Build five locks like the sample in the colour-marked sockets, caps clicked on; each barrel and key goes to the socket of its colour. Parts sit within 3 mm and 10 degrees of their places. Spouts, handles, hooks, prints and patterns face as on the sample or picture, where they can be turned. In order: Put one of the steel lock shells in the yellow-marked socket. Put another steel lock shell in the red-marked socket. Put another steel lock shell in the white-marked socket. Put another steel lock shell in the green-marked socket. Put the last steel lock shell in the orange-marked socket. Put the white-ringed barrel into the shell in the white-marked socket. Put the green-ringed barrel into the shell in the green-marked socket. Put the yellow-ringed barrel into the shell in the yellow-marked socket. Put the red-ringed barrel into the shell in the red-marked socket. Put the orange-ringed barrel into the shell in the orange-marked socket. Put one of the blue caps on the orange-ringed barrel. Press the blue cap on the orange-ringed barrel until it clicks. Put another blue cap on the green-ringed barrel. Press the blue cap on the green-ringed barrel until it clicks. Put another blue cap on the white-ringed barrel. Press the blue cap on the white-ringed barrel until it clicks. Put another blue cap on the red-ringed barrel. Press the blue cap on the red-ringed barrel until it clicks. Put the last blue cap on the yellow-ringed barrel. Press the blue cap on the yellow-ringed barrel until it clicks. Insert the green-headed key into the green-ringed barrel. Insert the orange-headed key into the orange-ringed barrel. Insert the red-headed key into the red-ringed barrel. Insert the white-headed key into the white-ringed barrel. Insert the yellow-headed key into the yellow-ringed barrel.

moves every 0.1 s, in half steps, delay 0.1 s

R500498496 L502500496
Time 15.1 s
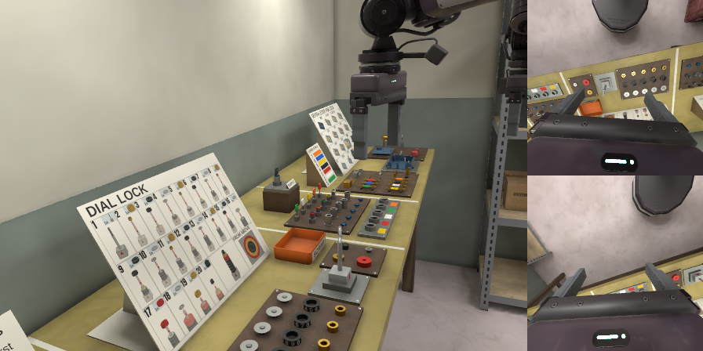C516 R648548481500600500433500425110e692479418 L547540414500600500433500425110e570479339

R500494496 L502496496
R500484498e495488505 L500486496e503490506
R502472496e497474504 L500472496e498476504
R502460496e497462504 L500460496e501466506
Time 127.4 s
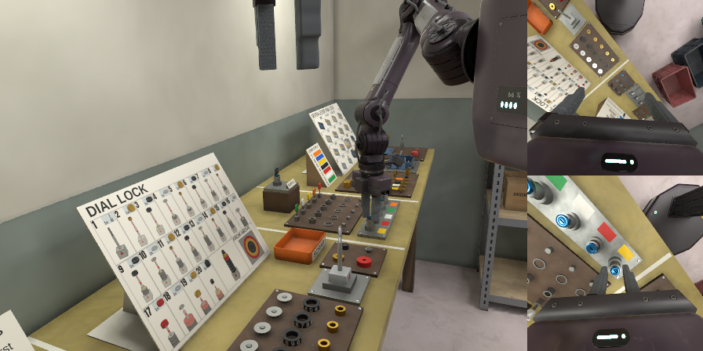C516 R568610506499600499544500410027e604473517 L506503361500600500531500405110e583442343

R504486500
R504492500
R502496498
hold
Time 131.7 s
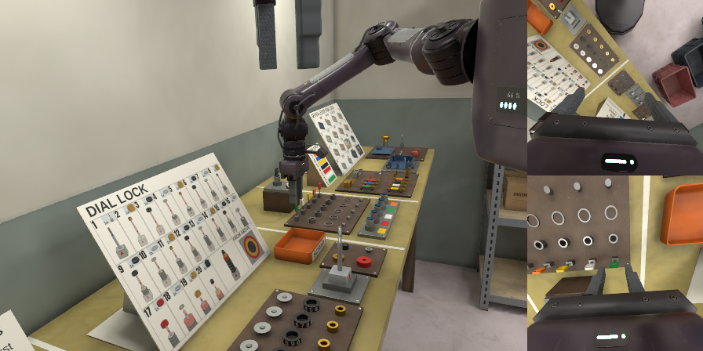C516 R519603530500600501457501410036e581492521 L506503361500600500531500405110e583442343

R502524500
R502526500
R504524500
R502516498
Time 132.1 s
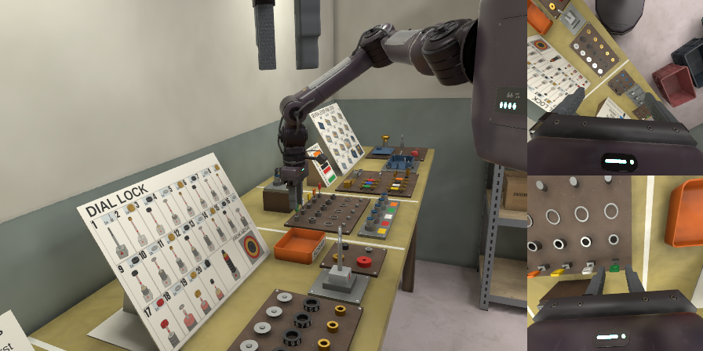C516 R519609530500600501457501410036e578494521 L506503361500600500531500405110e583442343

R502508498
hold
R504500500
R504500500498500502464
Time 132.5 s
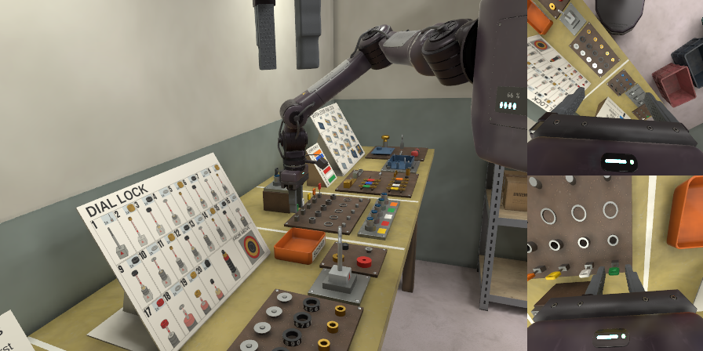C516 R518610530500600501457501410036e578495521 L506503361500600500531500405110e583442343

hold
R502496500500500500500
R502496498
R502498498
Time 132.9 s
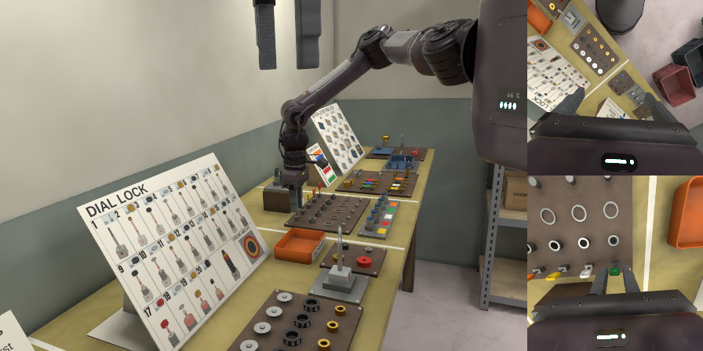C516 R518610530500600500457500410018e578494521 L506503361500600500531500405110e583442343

hold
R502494500
R504476500
R506452499
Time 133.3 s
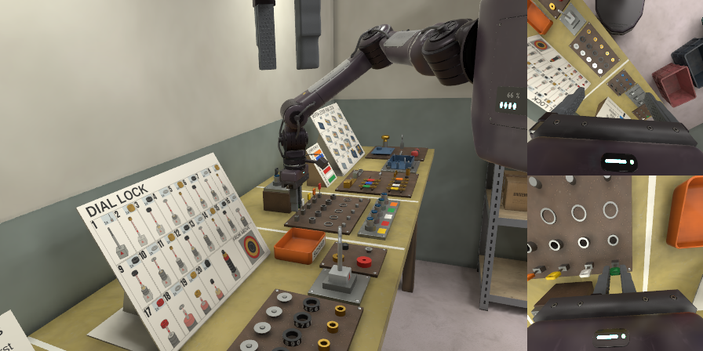C516 R518608530500600500457500410018e579494521 L506503361500600500531500405110e583442343

R520438502e535484504
R541438505
R568456510
R588476516
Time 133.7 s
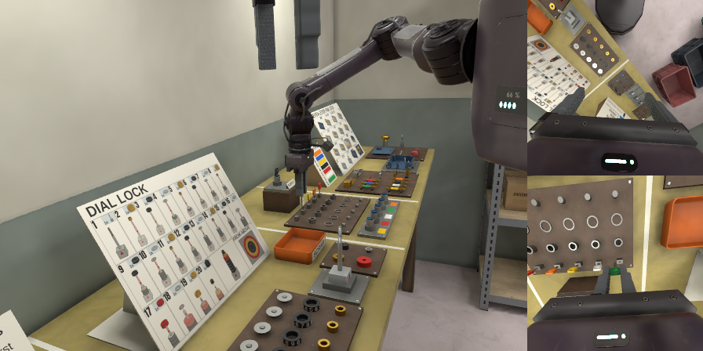C516 R527596532500600500457500410018e591487521 L506503361500600500531500405110e583442343

R597490517
R599498516
R599500516
R599498516e558474481
